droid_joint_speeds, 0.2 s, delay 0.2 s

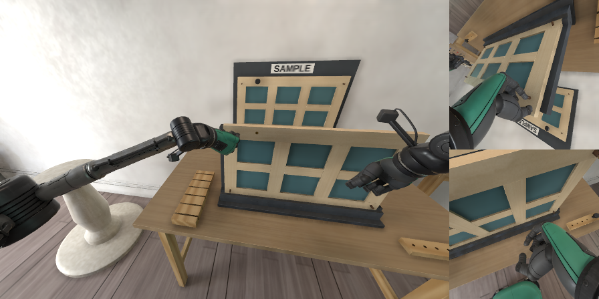R joints 45 60 -22 111 67 -91 85, 508 -266 1032, 2 60 -80, 71 -57 -41, 8, tips 18 30 106, 18 63 108, 7 43 74, -10 40 66, -21 39 60. L joints 77 49 -65 112 44 -51 -87, 622 99 1119, 100 0 -1, 0 70 71, 6, tips 15 -31 125, 16 -60 125, 6 -43 74, -10 -40 66, -22 -39 59. Torso joints 263. Base. Head 10 24. Camera 134 16 1343, 85 16 -50, 17 -98 -2

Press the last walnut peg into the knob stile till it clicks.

[-0.05, 0.06, 0.05, 0.08, 0.03, 0.01, 0.04, 0.91, 0.000, 0.000, 0.000, 0.000, 0.000, 0.000, 0.000, 0.000, 0.000, 0.000, 0.000, 0.000, 0.000, 0.000, 0.000, -0.07, 0.25, 0.07, 0.54, -0.11, -0.20, 0.27, 0.89, 0.000, 0.000, 0.000, -0.003, -0.005, 0.001, 0.000, 0.000, 0.000, 0.000, 0.000, 0.000, 0.000, 0.000, 0.000, 0.000, 0.003, 0.000, 0.00, 0.00, 0.00]
